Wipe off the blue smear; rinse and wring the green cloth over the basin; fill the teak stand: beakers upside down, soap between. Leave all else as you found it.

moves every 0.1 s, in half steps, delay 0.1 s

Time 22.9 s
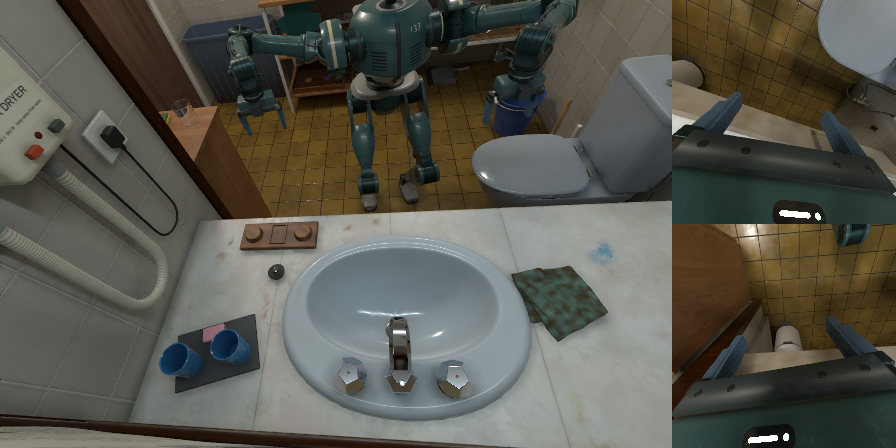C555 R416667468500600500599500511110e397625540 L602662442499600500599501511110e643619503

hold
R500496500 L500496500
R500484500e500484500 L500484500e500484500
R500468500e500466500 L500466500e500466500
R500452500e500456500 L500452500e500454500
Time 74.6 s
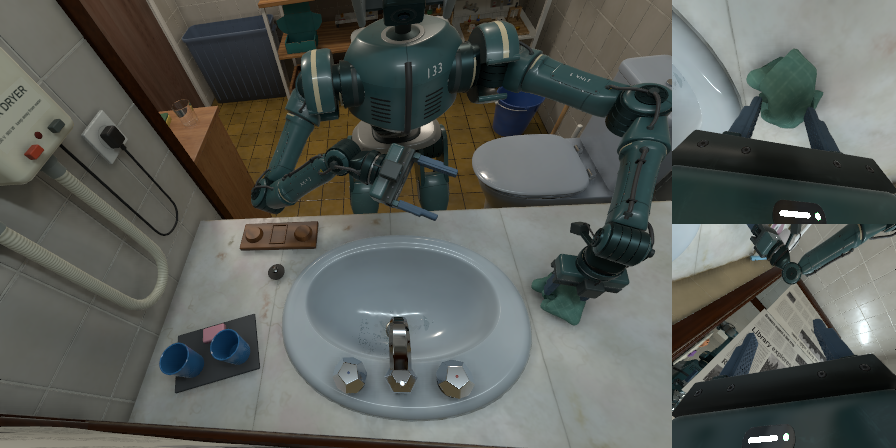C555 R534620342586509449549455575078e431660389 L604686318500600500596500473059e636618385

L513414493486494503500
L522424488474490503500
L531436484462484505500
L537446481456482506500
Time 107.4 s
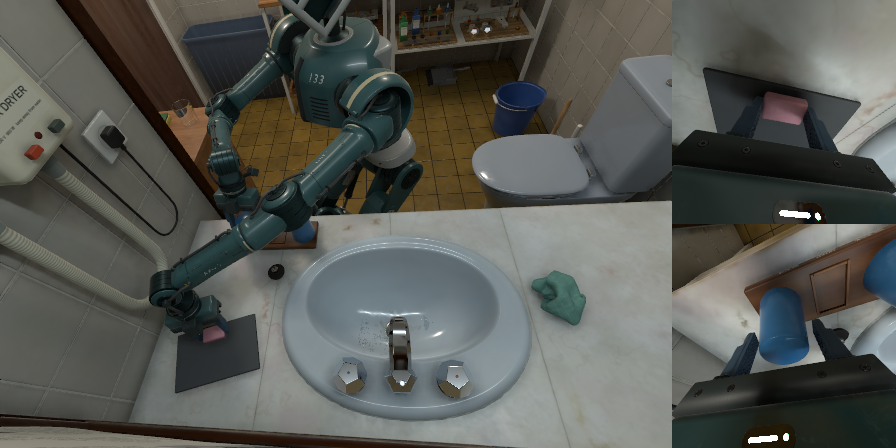C555 R408683378495596474598500481076e389640463 L394693306503599486597500523056e456625350

hold
R500476500 L500482500e499484496
R500452502 L500462502e506466491
R500424510 L505440507500506500500
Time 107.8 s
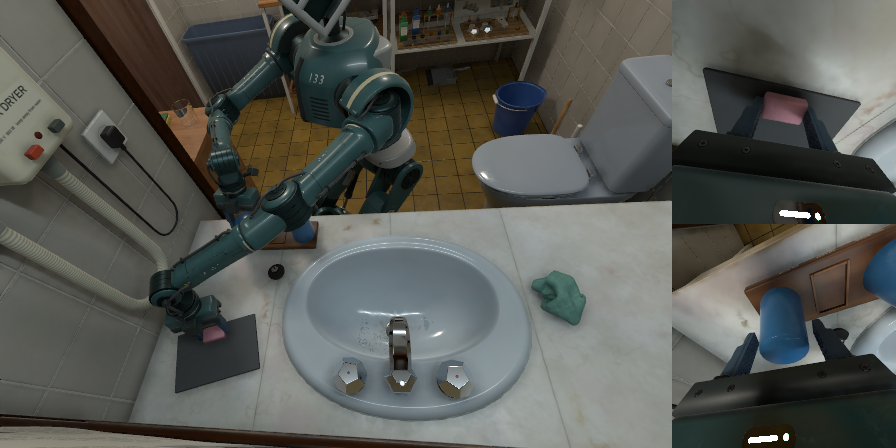C555 R408681378495596474598500481076e389640463 L394692306503599487597500523056e456624349

R500416520 L512436518500516500500
R495428538 L521452537500534500500
R494450554 L531474555500548500500
R492464565e470484547 L537488564502556500500
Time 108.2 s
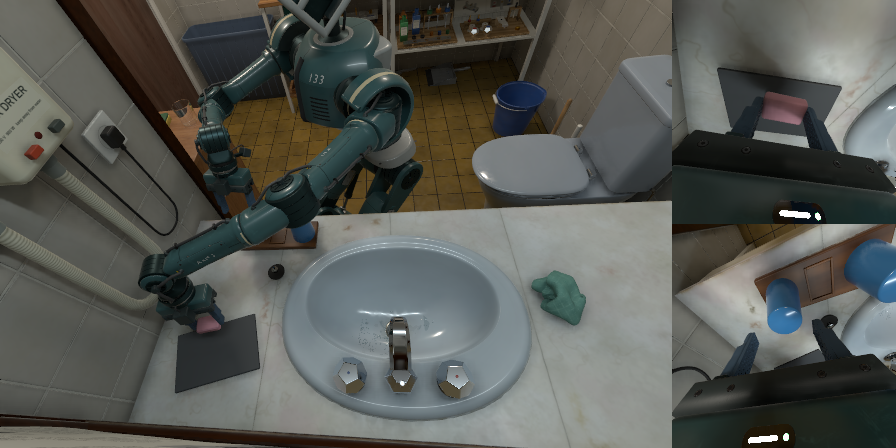C555 R408665382495596474598500481076e386633465 L396681310501599486599500511056e465613343

R493466567e473486548 L538490568502560500500
R493468569 L538492570502562498500
R493468569e475480552 L538492572502560498500
R493468569e474464556 L538492570502560500500
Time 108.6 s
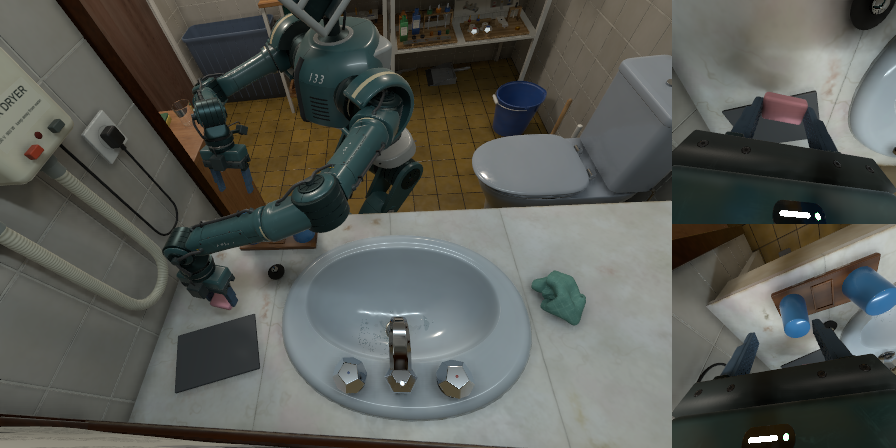C555 R407658396495596474598500481076e381630475 L404678324496599486595500469056e479607335

R493466567e478466555 L538490570500560500500
R495468566e481474559 L538490570500560500500
R493468569e485462560 L538490570502560498500
R493468569e488464562 L538490572502562498500
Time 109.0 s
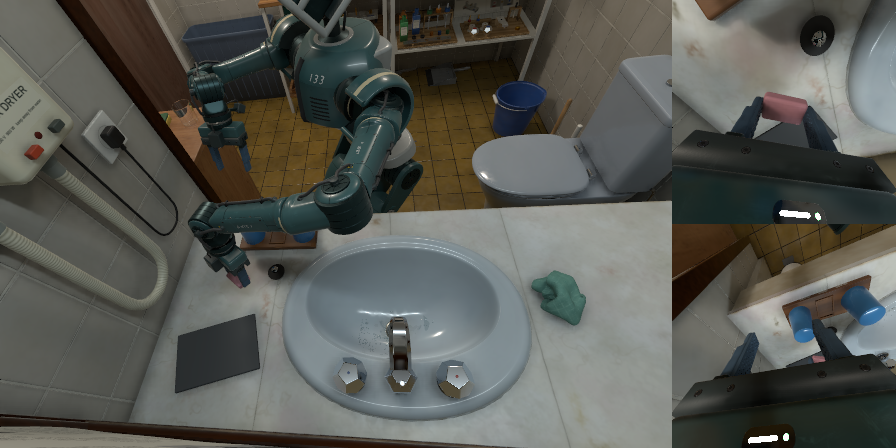C555 R405651410495596474598500481076e376624487 L412676338490599489573500432056e489605332

R494468564 L539492574502560500500
R494474554 L538496582502560500500
R495480540e497480537 L536498591502560500500e508492500
R498490523e499476527 L534502601500556498500
